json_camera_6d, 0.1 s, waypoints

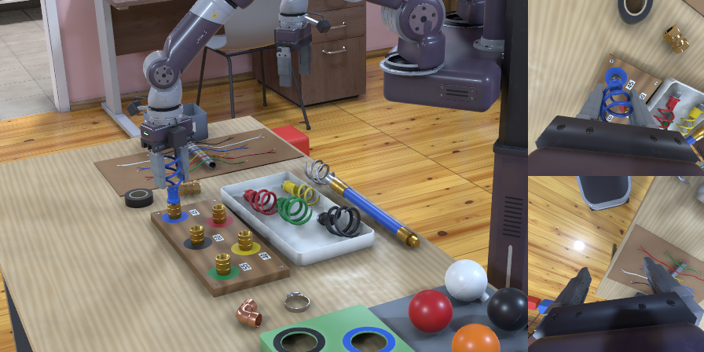R 76 -243 2127, 5 92 40, -47 37 -80, 94. L -186 3 1766, 4 92 40, 76 -29 58, 44. Camera 803, -4 -92 -40
{"right": {"position": [0.076, -0.243, 2.127], "rotation": [0.880, 0.152, -0.451, -0.473, 0.371, -0.799], "gripper": 0.094}, "left": {"position": [-0.186, 0.003, 1.766], "rotation": [-0.646, -0.280, 0.710, 0.762, -0.288, 0.580], "gripper": 0.044}}

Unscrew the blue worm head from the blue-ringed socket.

{"right": {"position": [0.077, -0.244, 2.126], "rotation": [0.880, 0.154, -0.450, -0.473, 0.369, -0.800], "gripper": 0.094}, "left": {"position": [-0.183, 0.002, 1.763], "rotation": [-0.848, -0.178, 0.499, 0.528, -0.360, 0.769], "gripper": 0.037}}
